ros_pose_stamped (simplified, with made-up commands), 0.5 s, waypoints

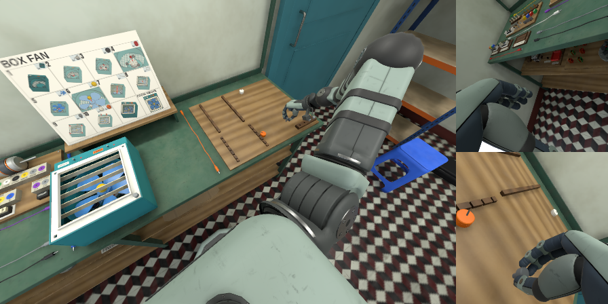R 374 -599 96, 1 -1 -100, 100 5 1, 9, tips 13 29 104, 20 50 105, 5 50 105, -8 36 49. L 141 588 169, 0 0 -100, -63 -78 0, 81, tips 13 10 103, 18 -89 104, 3 -89 105, -11 -90 102. Base. Head -37 57. Camera 108 -42 640, 43 -32 -84, -60 -80 0
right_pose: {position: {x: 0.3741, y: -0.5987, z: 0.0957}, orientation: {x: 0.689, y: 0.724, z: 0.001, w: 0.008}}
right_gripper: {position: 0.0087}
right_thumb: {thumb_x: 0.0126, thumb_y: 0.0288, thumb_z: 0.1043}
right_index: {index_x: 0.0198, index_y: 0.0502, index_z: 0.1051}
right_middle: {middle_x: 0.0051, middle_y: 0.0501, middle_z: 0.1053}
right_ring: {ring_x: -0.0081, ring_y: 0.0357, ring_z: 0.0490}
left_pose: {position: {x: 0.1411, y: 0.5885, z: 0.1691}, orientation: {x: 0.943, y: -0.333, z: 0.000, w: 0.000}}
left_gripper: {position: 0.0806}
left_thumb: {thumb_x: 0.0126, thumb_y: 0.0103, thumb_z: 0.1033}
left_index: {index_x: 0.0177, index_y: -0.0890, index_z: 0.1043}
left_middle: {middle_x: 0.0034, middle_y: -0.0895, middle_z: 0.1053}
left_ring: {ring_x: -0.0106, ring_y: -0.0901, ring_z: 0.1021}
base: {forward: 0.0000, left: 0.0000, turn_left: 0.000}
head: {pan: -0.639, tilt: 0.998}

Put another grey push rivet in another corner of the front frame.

right_pose: {position: {x: 0.4210, y: -0.4780, z: 0.1120}, orientation: {x: 0.629, y: 0.778, z: 0.003, w: 0.006}}
right_gripper: {position: 0.0000}
right_thumb: {thumb_x: 0.0128, thumb_y: 0.0352, thumb_z: 0.1025}
right_index: {index_x: 0.0200, index_y: 0.0480, index_z: 0.1050}
right_middle: {middle_x: 0.0046, middle_y: 0.0463, middle_z: 0.1036}
right_ring: {ring_x: -0.0081, ring_y: 0.0357, ring_z: 0.0479}
left_pose: {position: {x: 0.1410, y: 0.5888, z: 0.1689}, orientation: {x: 0.943, y: -0.333, z: 0.000, w: 0.001}}
base: {forward: 0.0001, left: 0.0000, turn_left: 0.000}
